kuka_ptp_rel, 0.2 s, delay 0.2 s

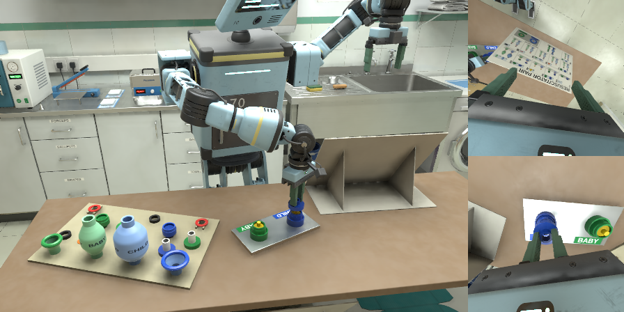R joints 100 2 -107 73 94 -74 -138, 474 36 100, 0 -1 -100, 49 -87 1, 22. L joints 8 130 22 104 133 -95 25, 339 391 464, 0 0 -100, 0 100 0, 110. Torso joints 503. Base. Camera 1298 -424 700, -86 27 -43, 30 95 -1

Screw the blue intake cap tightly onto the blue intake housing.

R: GRIP(0.0)
